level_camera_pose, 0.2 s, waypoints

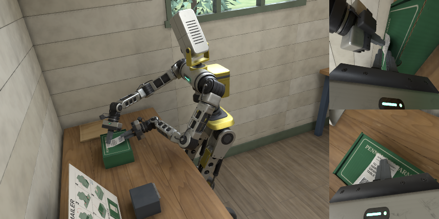R -416 796 1217, -28 79 -54, -89 0 46, 0. L -331 788 1244, -94 21 -29, 20 98 6, 12. Base. Camera 892, -5 45 89, 99 10 0
R396699554472579446411500546000 L417697561406521471520598506012 B500500500

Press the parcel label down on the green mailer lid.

R396701555472580447411500546000 L430692561406521472520598506012
